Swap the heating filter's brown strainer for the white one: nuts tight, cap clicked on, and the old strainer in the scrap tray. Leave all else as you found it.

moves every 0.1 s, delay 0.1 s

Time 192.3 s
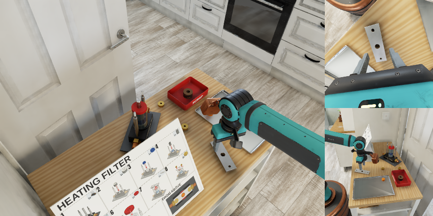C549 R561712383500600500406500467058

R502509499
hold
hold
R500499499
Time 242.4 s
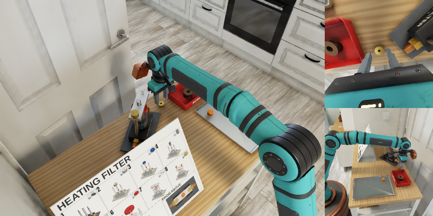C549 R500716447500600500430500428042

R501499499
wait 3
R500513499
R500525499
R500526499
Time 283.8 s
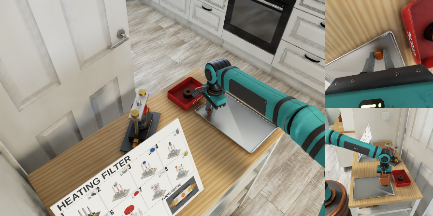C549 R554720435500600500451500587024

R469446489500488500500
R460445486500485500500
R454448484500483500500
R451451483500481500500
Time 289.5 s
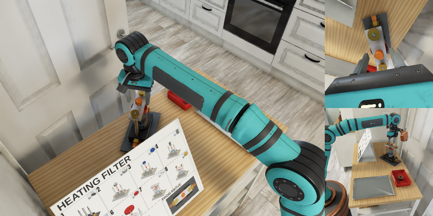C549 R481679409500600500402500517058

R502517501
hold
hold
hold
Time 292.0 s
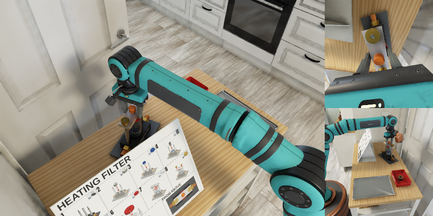C549 R476685400500600501408500539057

hold
R503497500
R502489500
R502478500
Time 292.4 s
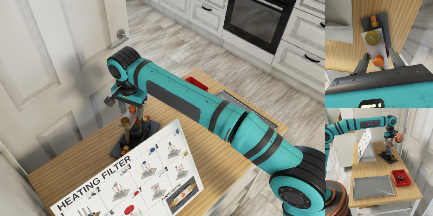C549 R476685399500600501408500539058

R501467500
R502460500500500500540
R507453500500500500540
R514449501500500500540
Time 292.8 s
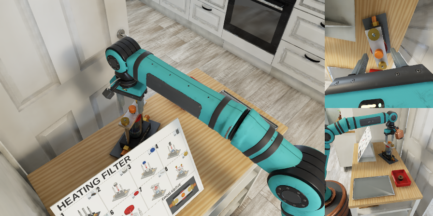C549 R476677400500600501408500539064

R528452503500500500525
R540458504
R551470506
R556479506
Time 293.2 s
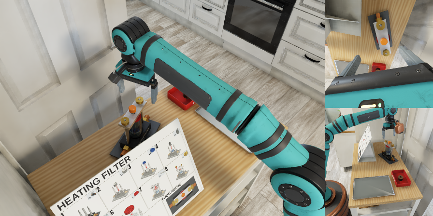C549 R484661401500600501408500539110

R553488506
R544493504
R528496503
hold
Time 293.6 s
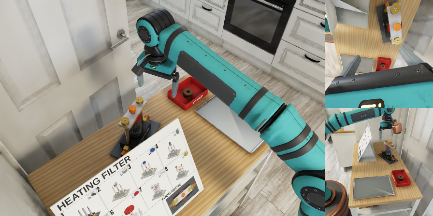C549 R500657403500600500408500539110

hold
hold
hold
hold
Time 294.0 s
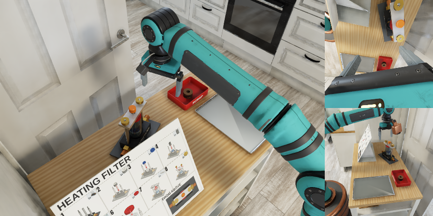C549 R502657404500600500408500539110

R502499499
hold
hold
hold
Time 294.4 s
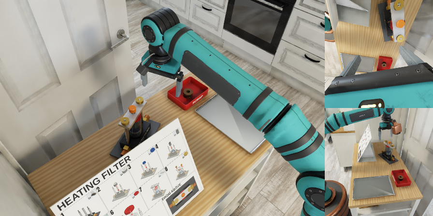C549 R502657404500600501408500539110

hold
hold
hold
hold
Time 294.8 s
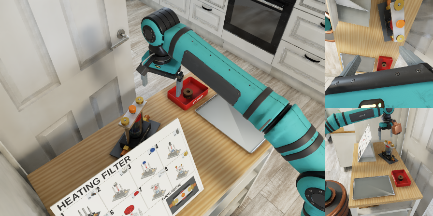C549 R502657404500600501408500539110

done
